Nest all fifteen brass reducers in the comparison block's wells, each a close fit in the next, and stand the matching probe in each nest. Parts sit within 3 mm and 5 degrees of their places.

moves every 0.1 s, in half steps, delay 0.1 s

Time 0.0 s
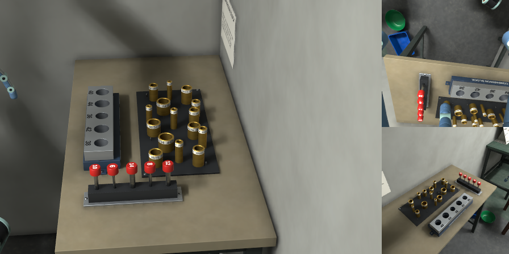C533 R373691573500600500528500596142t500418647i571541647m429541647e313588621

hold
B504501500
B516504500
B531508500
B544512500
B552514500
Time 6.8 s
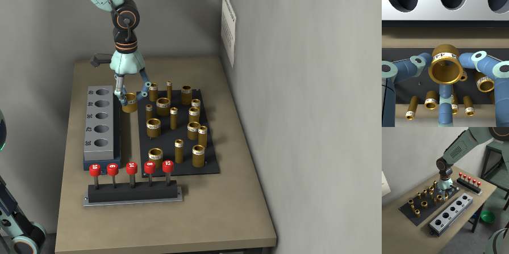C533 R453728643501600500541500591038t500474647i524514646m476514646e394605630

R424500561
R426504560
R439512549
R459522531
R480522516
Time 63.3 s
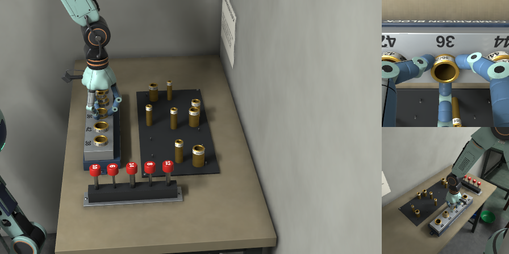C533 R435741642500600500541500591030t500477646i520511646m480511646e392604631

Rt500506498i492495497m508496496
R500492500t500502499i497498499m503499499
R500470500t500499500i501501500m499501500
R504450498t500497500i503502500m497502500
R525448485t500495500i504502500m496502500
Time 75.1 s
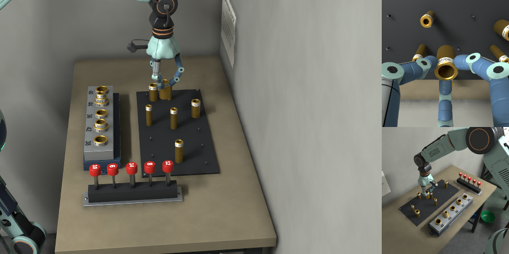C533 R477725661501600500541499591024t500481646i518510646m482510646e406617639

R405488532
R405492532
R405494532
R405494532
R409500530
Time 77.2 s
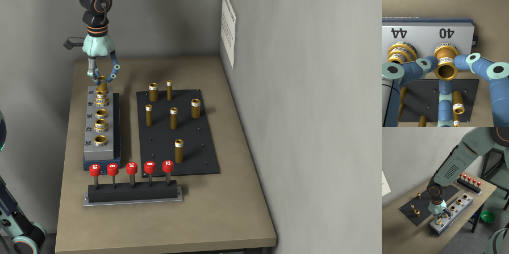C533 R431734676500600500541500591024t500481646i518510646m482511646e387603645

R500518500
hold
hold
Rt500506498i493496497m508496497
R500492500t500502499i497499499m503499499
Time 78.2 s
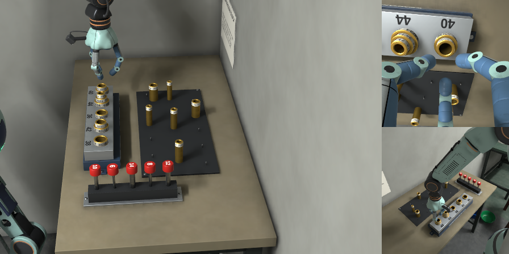C533 R435725677501600500532500595032t500477647i522512646m479512646e384601644

R586490529500464502500t500498500i500501500m499500500
R592516530500464502500
R590530531500464500500
R590538529502466498500
R585546527502468498500
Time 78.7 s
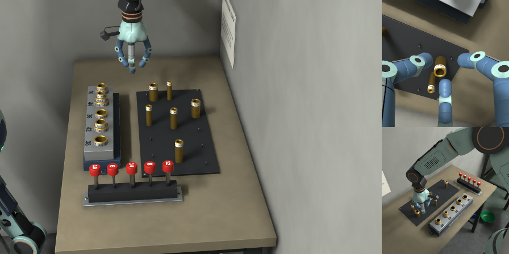C533 R458726685499600500499500600037t500473647i523513646m477513646e396610649

R565550521500474498500
R540548514500484498500
R517530504502492498500
hold
hold
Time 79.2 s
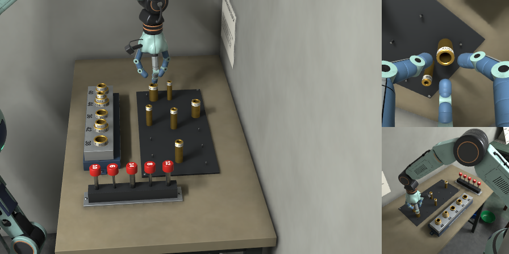C533 R470736689499600500481500598037t500473647i523513646m477513646e408624654

hold
R500518502
R500534502
R498538500
R500534500t500505500i497498500m504498500
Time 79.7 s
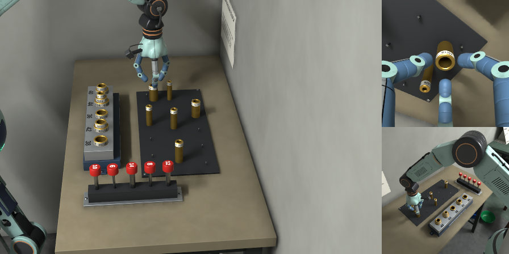C533 R470741689500600500482500598037t500473647i523513646m477513646e409627655

R500522500
R500510500t500505500i497498500m504498500
Rt500505500i497498500m504498500
Rt500505500i497498500m504498500
R500500500t500500499i497498501m504498500
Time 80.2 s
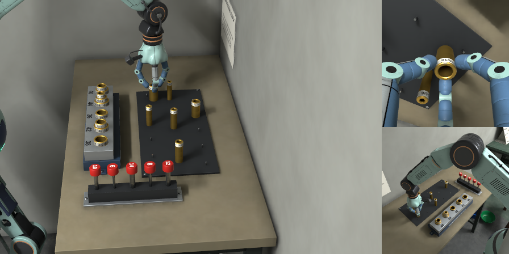C533 R470745689500600500482500598026t500480647i519511646m482511647e410629656

Rt500502499i499500500m501499499
Rt500505498i496498498m505497498
Rt500509497i492495496m509495496
R500496500t500510496i490494494m511493494
R500472500500502500500
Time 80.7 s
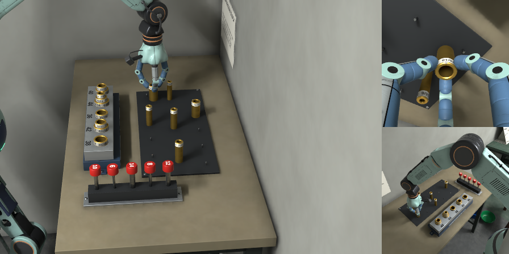C533 R470745689500600500482500598023t500481646i518510646m484510647e410629656

R497444494500504500500i490494495
R491424477500508500500m510494495
R483420456500514500500
R475434432500516500500
R469452417498518500500
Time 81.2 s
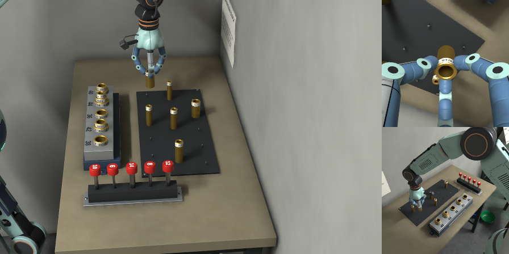C533 R467728682501600501489499599022t500481646i517510646m484510646e404619650

R466466409498520502500
R464476405500520502500
R463484403500520502500
R463490403498520502500
R463496401498522500500
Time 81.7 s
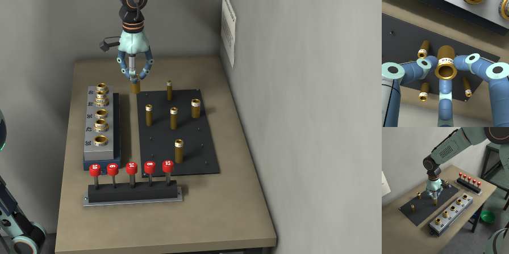C533 R458721657500600501508499600022t500481646i517510646m484510646e393606637

R463498403498522500500
R464498405498520500500
R463500403498520500500
R463502403498520502500
R463504403500520502500
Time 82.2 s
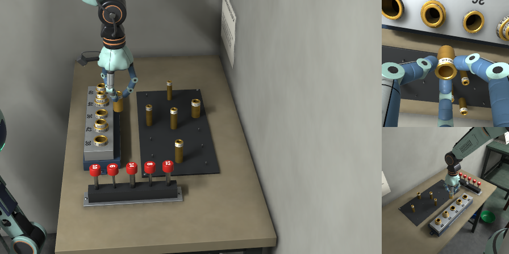C533 R447721630501600500528499596022t500481646i517510646m484510646e385599626

R464508407500516500500
R466512413498514500500
R475520434498512500500
R486524461
R494518483498502502500
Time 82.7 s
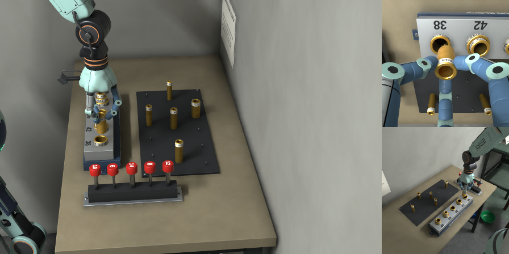C533 R439725608501600501541499591022t500481646i517510646m484510646e381598617

hold
hold
hold
R500502500498500498500
R500508500496500498500
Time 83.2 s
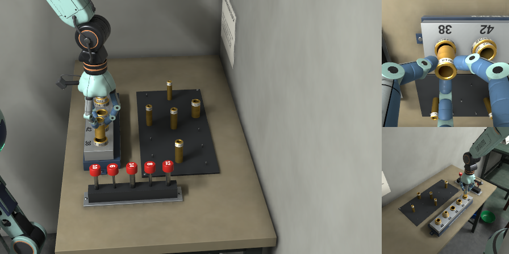C533 R439727607500600500541500591022t500481646i517510646m484510646e382599617

R500512502498500498500
R500514502
R500528500
R500542498
R502540500
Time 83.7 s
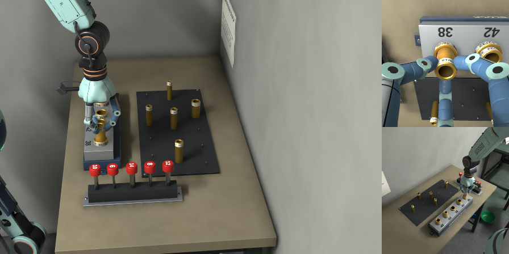C533 R439732607501600499541501591022t500481646i517510646m484510646e385600616

R500530500
R498516500
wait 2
R500498500
Rt500507498i493495497m507495497
R500498500t500502499i498498499m502498499
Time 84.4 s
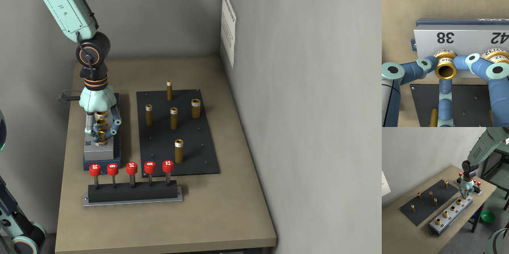C533 R439738607501600499541501591022t500481646i517510646m484510646e390604615

R500492500t500499500i501501500m499501500
R500472500t500497500i503502500m497502500
R504454504t500495500i504503500m496502500
R518452516t500494500m495503500
R538460532m496502500
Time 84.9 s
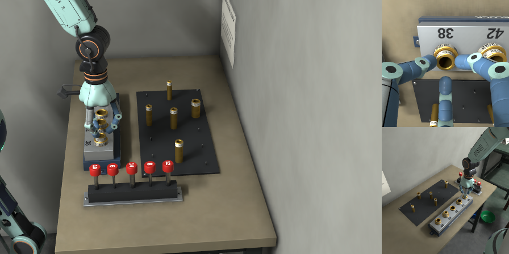C533 R439732607501600499541501591029t500478647i520512646m481511646e386601616

R558474550
R571488563t500501500i500499500m499500500
R574498566t500501500
R576500566m501500500
R576502566502500500500
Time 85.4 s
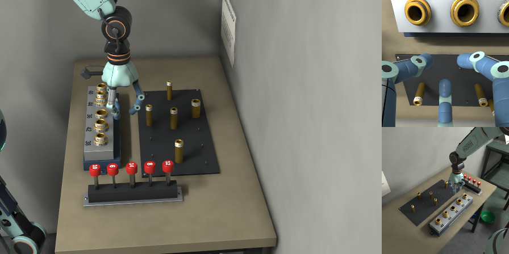C533 R454726621501600498541501591035t500475647i522513646m477513647e391604622

R576504566i500500501
R574506566
R576508568
R576510568
R574510566502500500500
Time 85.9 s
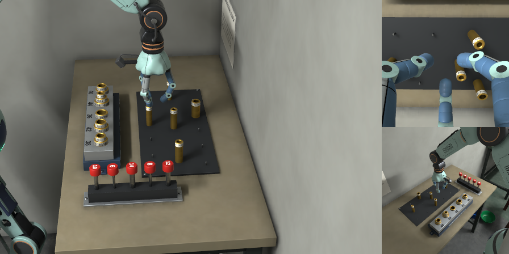C533 R475727639500600499541501591035t500475647i522512647m478513646e405615630

R576512566
R575514564
R571518565
R567522561502500498500
R551528545
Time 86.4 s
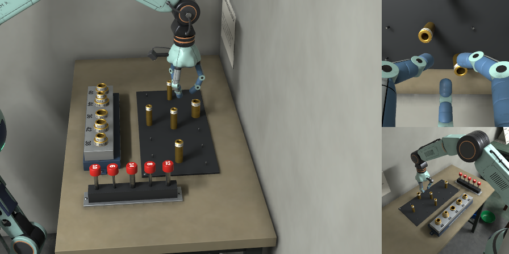C533 R495730658499600499541501591035t500475647i522512647m478513646e418634640

R531528527
R513518511
hold
hold
hold
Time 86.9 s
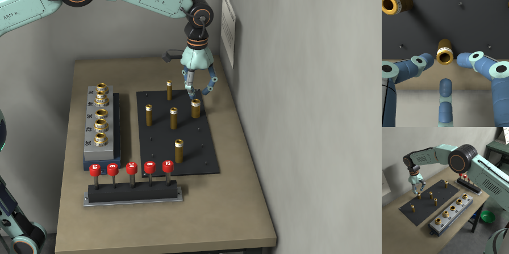C533 R503736664500600500541500591035t500475647i522512647m478513646e423646644

R500516500
R500534500
R500540500
R502534500t500505500i494497500m504497500
R500522498
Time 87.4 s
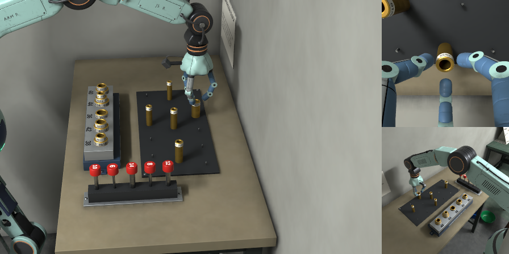C533 R503741664500600500541500591035t500475647i522512647m478513646e424649644

R500510500t500506500i494497499m504497500
R500504500t500505500i494497499m504497500
R500502500t500501500i499500500m504497500
Rt500502499i498499499m502499499
Rt500506497i493496496m505497497
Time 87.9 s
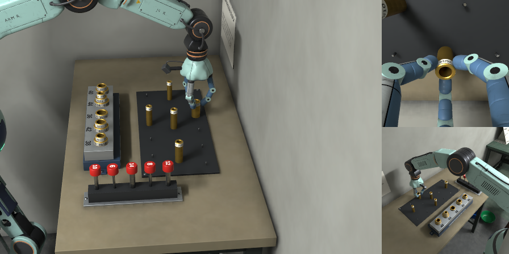C533 R503744664500600500541500591023t500481647i517510647m483510647e425650644

Rt500508497i490494495m507496496
Ri491495496
R500496500
R500474500
R496450498m508496496
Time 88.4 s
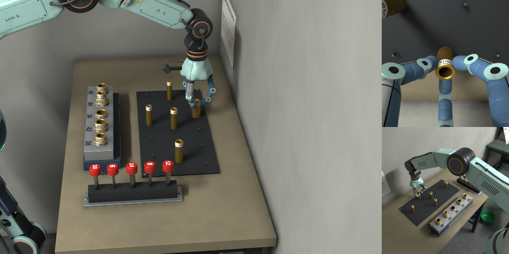C533 R503744664500600500541500591022t500482647i516510647m483510646e425649644

R475436493
R450432485
R431442477t500508497i490494496m509495496
R419458473t500508496i489493494m510494495
R412472469t500509496m511494495
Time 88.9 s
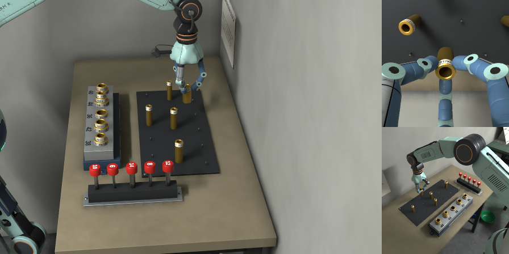C533 R494729661501600500541499591021t500482647i516510647m483510646e417632641

R410478469
R408482470
R408486470
R408490470
R406492470
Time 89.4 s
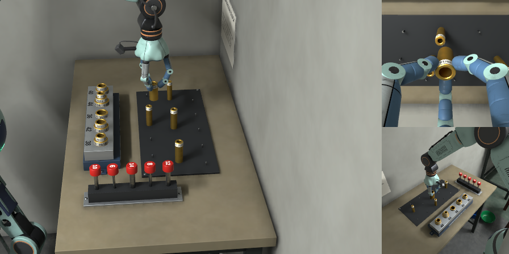C533 R469724653501600500541499591021t500482647i516509646m483510646e400611635

R408492470
R408494468
R412500469
R417506473
R440516480
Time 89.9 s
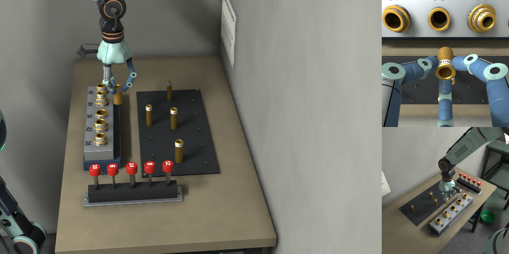C533 R444723645501600500541499591021t500482647i516509646m483510646e384599630

R466522488
R487516495
hold
hold
hold
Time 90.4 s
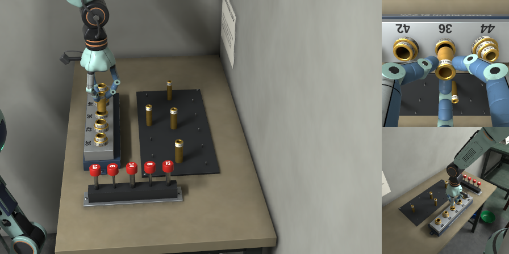C533 R435727642500600500541500591021t500482647i516509646m483510646e381597629

R498504500
R498510498
R498512498
R500514500
R500528500
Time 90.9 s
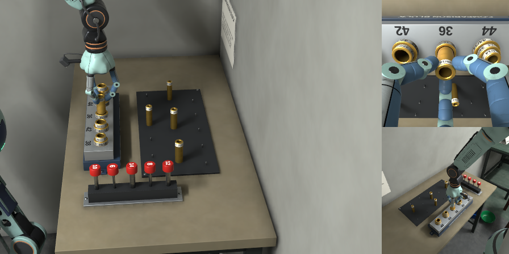C533 R435729642500600500541500591021t500482647i516509646m483510646e382598629

R500540500
R500540500
R500530500
R500516500
hold
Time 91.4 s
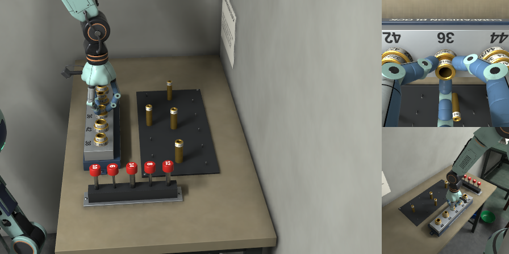C533 R435738642500600500541500591021t500482647i516509646m483510646e389602630

hold
Rt500506497i492495496m508495496
R500492500t500502499i497498499m503498499
R500470500t500499500i501501500m499501500
R504450498t500497500i503502500m497502500
R523450485t500495500i504502500m496503500
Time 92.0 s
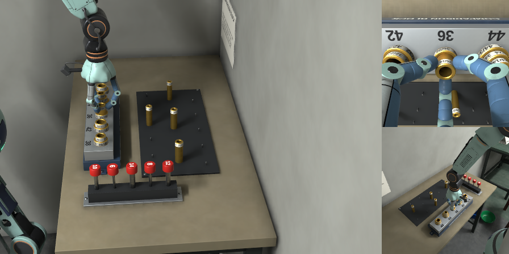C533 R435734642500600500541500591024t500480647i517510647m482511647e387601630

R545460471t500494500i505503500m496502500
R568476456t500496500
R583490447t500501500i500500499m500499500
R589498444t500502500i499499500m501499500
R590504444
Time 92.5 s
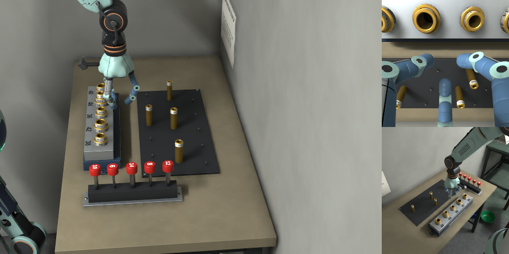C533 R451726631500600500541500591033t500476647i521512646m479512647e388602626

R589508444
R586510442
R586512442
R587514444
R587520446
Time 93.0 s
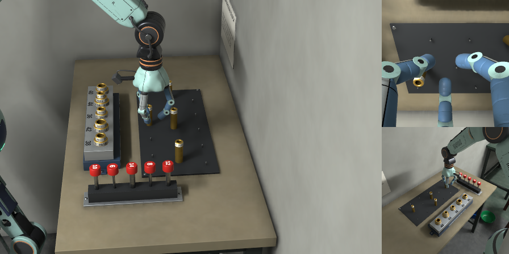C533 R475728615500600501541500591031t500477647i521512647m479512646e403614620

R581524449
R560530461
R536532478
R515522490
hold
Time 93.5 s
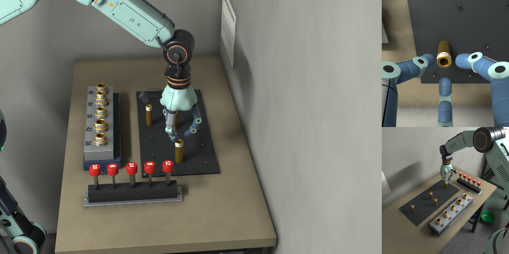C533 R491735605500600500541500591031t500477647i521512647m479512646e416630614

hold
hold
R500512500
R502524500
R502528500
